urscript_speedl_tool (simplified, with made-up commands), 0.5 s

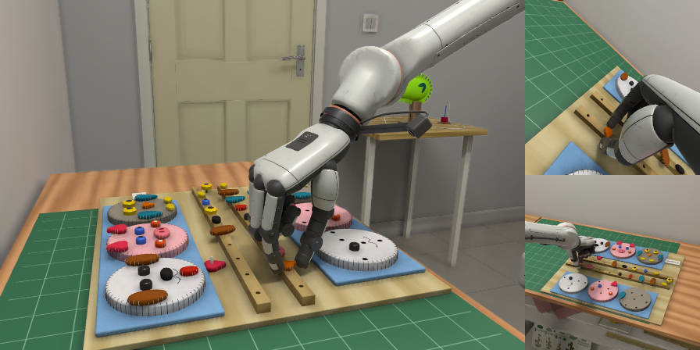R 42 281 585, -6 100 -3, -88 -7 -48, 8, tips 21 45 177, 22 87 179, 9 62 105, -14 57 94, -31 56 85. Base. Camera 321, 0 26 96, 100 -1 0

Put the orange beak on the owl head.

speedl(in_tool([-0.001, 0.001, -0.024, 0.00, 0.00, 0.00]), a=5)
rq_move(255)
set_thumb([0.001, 0.010, -0.003])
set_index([0.002, -0.008, -0.003])
set_middle([0.000, -0.001, -0.015])
set_ring([0.000, 0.000, -0.013])
set_little([0.002, 0.002, -0.013])
set_base([0.000, 0.000, 0.000])
